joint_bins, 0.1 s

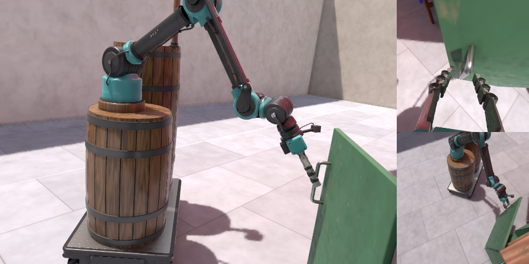R joints -57 57 145 15 59 -28, 619 685 644, 10 55 -83, 99 -17 0, 52. Camera 1607 263 1032, -97 3 -26, 1 100 8

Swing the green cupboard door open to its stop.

127 130 127 127 128 129 27
